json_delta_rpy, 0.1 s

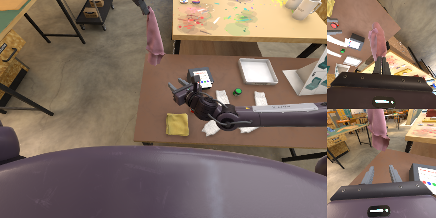R 498 -33 169, 79 48 -37, 52 -85 1, 43. L 653 97 389, 37 -29 -88, 78 61 13, 2. Base. Camera 119 3 657, 45 2 -89, 5 -100 0

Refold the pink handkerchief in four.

{"right": {"position": {"x": 0.8, "y": 2.1, "z": 1.9}, "rotation": {"roll": 0.0, "pitch": -0.2, "yaw": -0.9}}, "left": {"position": {"x": 0.4, "y": -1.1, "z": 0.2}, "rotation": {"roll": -0.9, "pitch": 0.9, "yaw": 2.8}, "grip": 0.00}}
